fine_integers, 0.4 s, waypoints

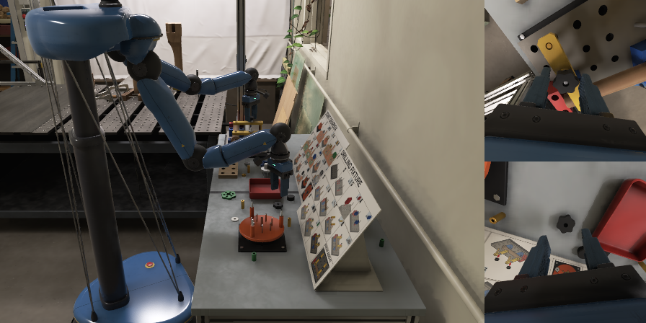R 485 -440 80, 2 -1 -100, -8 100 -1, 51. L 709 231 131, 0 0 -100, -90 -44 0, 46. Base. Camera -221 -1578 798, 40 82 -41, 90 -44 0
48511,-43992,8036,-1245,31232,-126,5050,70890,23101,13143,26684,-16559,-35,4611,0,0,0

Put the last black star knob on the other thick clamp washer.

48510,-43997,8034,-1245,31231,-124,5050,70898,23097,13124,28756,-12598,-43,611,4,-10,-1
